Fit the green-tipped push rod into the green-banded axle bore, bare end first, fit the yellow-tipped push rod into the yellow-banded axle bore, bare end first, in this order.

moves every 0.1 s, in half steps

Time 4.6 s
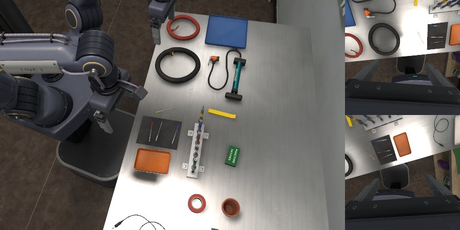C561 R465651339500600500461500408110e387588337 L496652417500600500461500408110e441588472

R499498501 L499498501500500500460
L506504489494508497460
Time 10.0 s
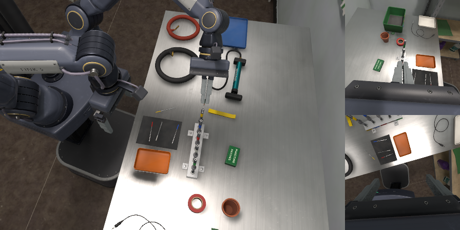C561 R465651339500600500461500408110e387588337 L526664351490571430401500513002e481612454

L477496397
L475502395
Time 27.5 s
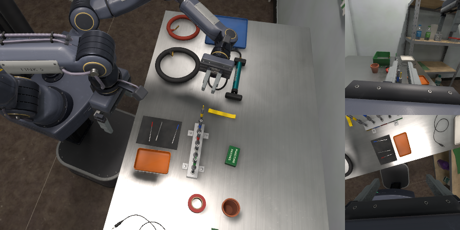C561 R465651339500600500461500408110e387588337 L531673370464500407407500536022e498652478

hold
hold
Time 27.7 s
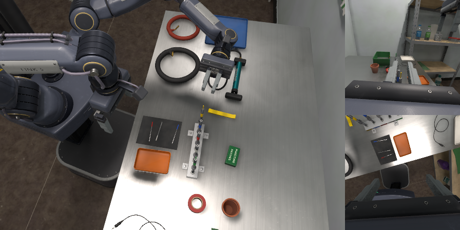C561 R465651339500600500461500408110e387588337 L531673370464500407407500536022e498652478

hold
hold
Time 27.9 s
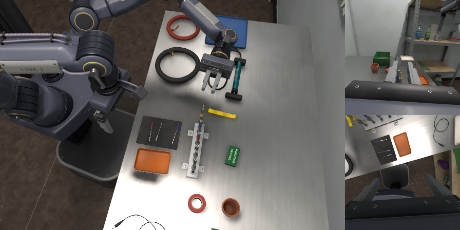C561 R465651339500600500461500408110e387588337 L531673370464500407407500536022e498652478

done
